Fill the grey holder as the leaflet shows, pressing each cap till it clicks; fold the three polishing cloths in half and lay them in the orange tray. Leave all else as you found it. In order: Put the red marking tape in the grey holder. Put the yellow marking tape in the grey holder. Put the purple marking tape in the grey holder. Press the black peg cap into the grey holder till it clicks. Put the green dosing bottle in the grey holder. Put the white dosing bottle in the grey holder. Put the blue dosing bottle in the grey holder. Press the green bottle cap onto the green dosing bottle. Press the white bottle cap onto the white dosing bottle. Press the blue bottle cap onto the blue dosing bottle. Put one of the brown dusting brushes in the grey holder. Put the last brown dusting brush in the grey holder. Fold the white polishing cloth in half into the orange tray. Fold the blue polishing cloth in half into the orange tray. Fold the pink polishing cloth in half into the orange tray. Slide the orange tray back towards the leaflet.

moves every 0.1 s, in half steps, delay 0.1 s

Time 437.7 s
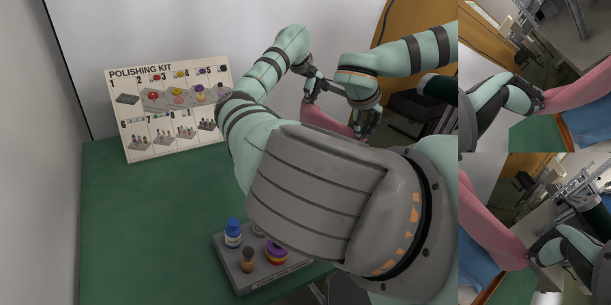C535 R582585390500600500589500546000t513535603i514546605m504544604e625514353 L561582435500600500417500444000t513469604i520459605m504458604e504558363

R491506494 L491506494
R492506496 L494506495
R495504496 L497502495
R497502495 L498500497
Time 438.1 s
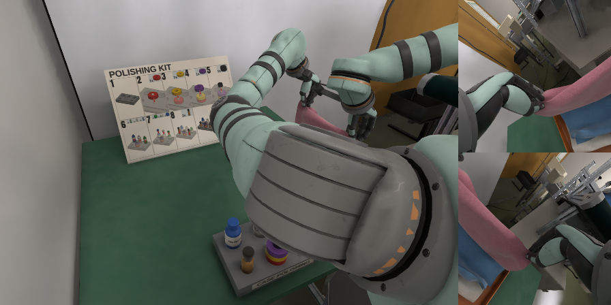C535 R580587389500600500589500546000t513535603i514546605m504544604e623515353 L559584434500600500417500444000t513469604i520459605m504458604e502559363

hold
L500498497
R502498496
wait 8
R500496497 L499496496
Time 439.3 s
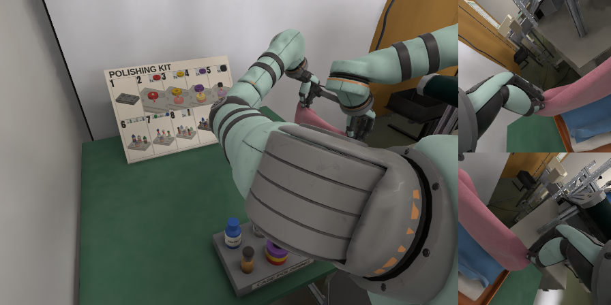C535 R579587389500600500589500546000t513535603i514546605m504544604e623516353 L559584434500600500417500444000t513469604i520459605m504458604e502559362

R498496497 L497496495
R497496495 L495494496
R494496495 L494494495
R490496492 L490494492
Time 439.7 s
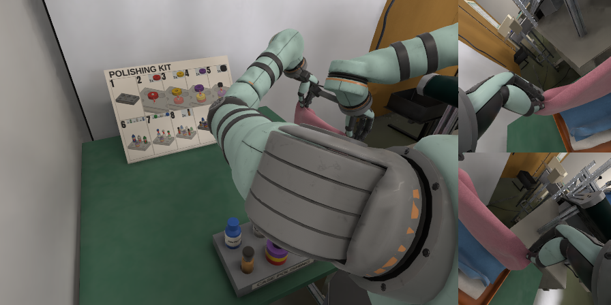C535 R578587388500600500589500546000t513535603i514546605m504544604e621516352 L557584433500600500417500444000t513469604i520459605m504458604e501560362

R487494492 L487494492
R484494492 L487494492
R484494492 L484494492
R487494492 L484494492
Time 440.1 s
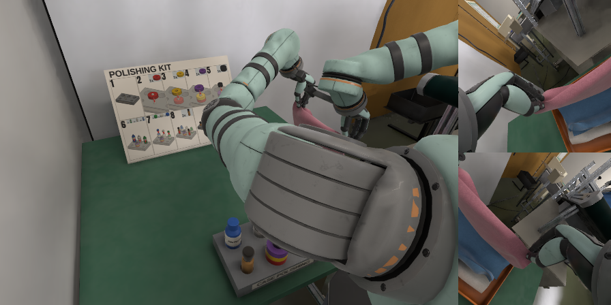C535 R574586387500600500589500546000t513535603i514546605m504544604e618516352 L554583432500600500417500444000t513469604i520459605m504458604e498560361

R487494492 L487494492
R490494492 L491494494
R493496493 L491494494
R494496495 L494494495
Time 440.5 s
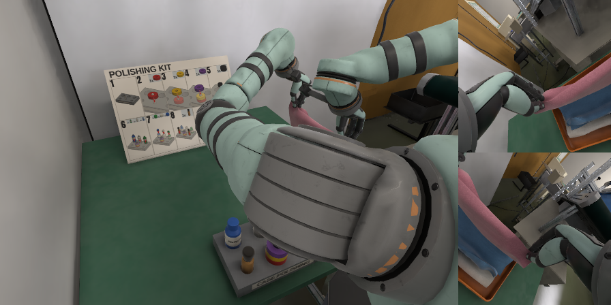C535 R571586386500600500589500546000t513535603i514546605m504544604e616515351 L551583431500600500417500444000t513469604i520459605m504458604e495560360

R495496493 L497494495
R498496494
L499496496
R500498497
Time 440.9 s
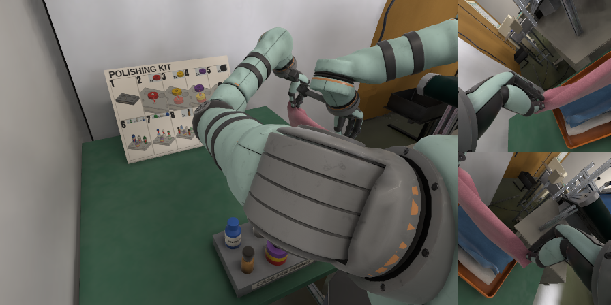C535 R570586386500600500589500546000t513535603i514546605m504544604e615515351 L550583431500600500417500444000t513469604i520459605m504458604e494560360

hold
hold
R503496498
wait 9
R503494498 L502494499
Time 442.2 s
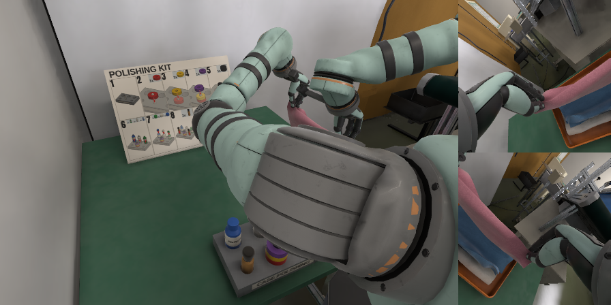C535 R570586386500600500589500546000t513535603i514546605m504544604e615515351 L550583431500600500417500444000t513469604i520459605m504458604e494560360

R504492499 L504492499
R506490498 L506490498
R507488500 L507486500
R507486500 L507484500
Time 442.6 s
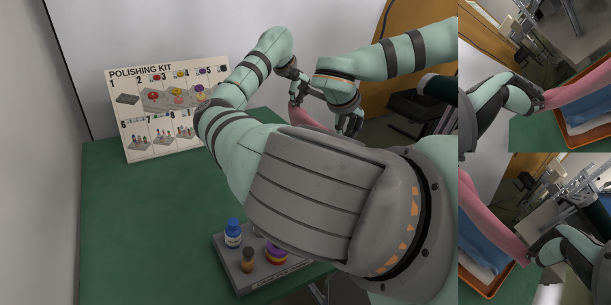C535 R571584386500600500589500546000t513535603i514546605m504544604e615514351 L551581431500600500417500444000t513469604i520459605m504458604e495559360

R509486499 L507486500
R509486499 L507486500
R507488500 L507486500
R506490498 L506488498
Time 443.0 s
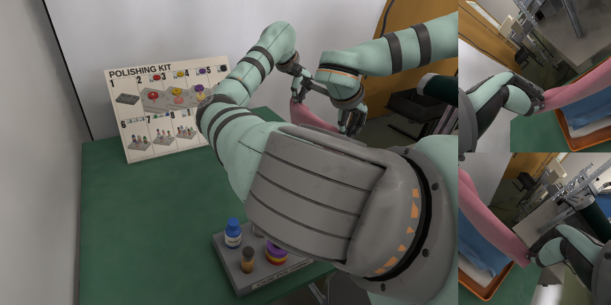C535 R572582387500600500589500546000t513535603i514546605m504544604e617513350 L552578432500600500417500444000t513469604i520459605m504458604e496558361

R506492498 L504490499
R504492499 L504492499
L503494498
R503496498
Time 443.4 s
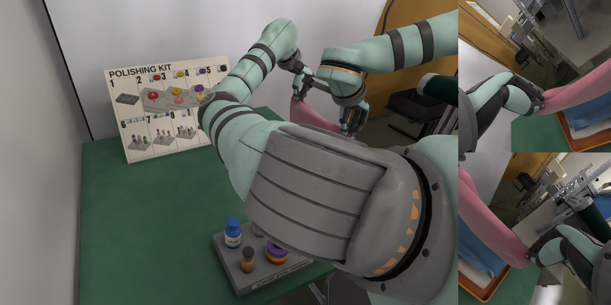C535 R573581387500600500589500546000t513535603i514546605m504544604e617512350 L553578432500600500417500444000t513469604i520459605m504458604e497557362

R503496498
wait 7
R502498496
R500500497 L500500497
R499504498 L499504496
R498508497 L498506497
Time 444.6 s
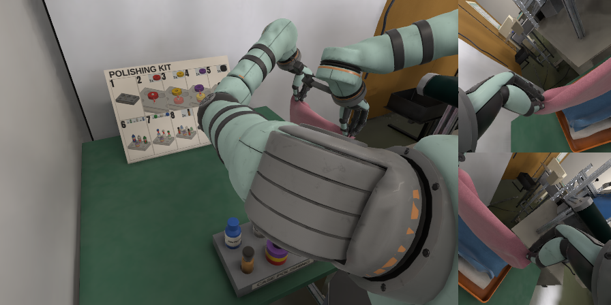C535 R573582387500600500589500546000t513535603i514546605m504544604e617512350 L553579432500600500417500444000t513469604i520459605m504458604e497557361

R497510495 L495510496
R497512495 L493514497
R492516496 L492516496
R489518495 L490518492
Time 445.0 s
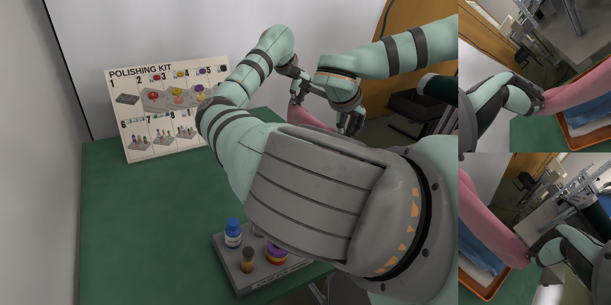C535 R571586387500600500589500546000t513535603i514546605m504544604e615515351 L550583432500600500417500444000t513469604i520459605m504458604e495560360

R487518492 L487520492
R486518490 L485520493
R486518490 L485520493
R486518490 L485518493
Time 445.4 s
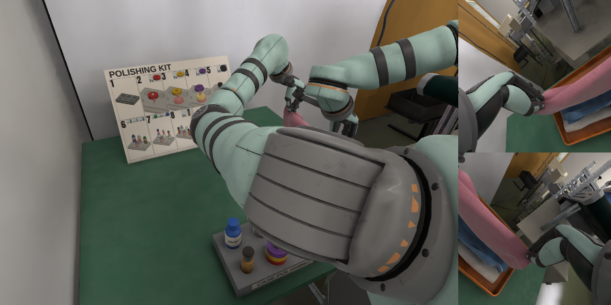C535 R568590385500600500589500546000t513535603i514546605m504544604e611519350 L547588431500600500417500444000t513469604i520459605m504458604e493563358

R486518490 L487516492
R487514492e486524500 L489514491
R487512492 L490514492
R490512492 L491512494
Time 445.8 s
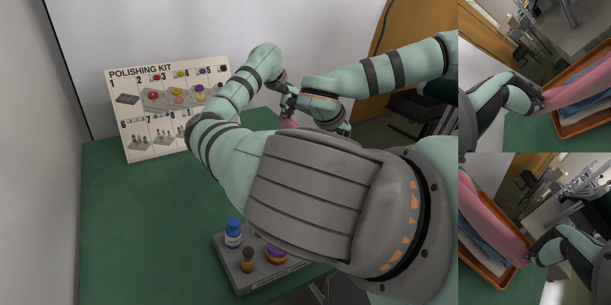C535 R564594384500600500589500546000t513535603i514546605m504544604e608523350 L544592429500600500417500444000t513469604i520459605m504458604e490566356

R493508493 L491510494
R494506495 L494508495
R495506496 L497504495
R497504495 L497502495
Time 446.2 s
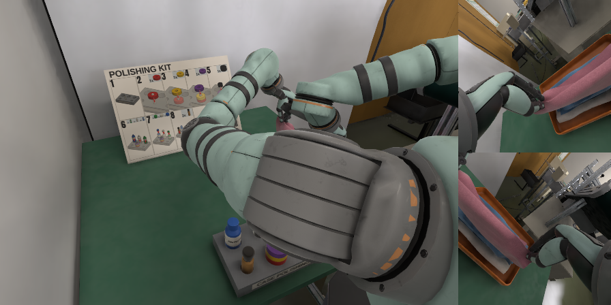C535 R562596383500600500589500546000t513535603i514546605m504544604e606525350 L543594429500600500417500444000t513469604i520459605m504458604e489567355

R498502494 L498500497
L499498496
L500498497
hold
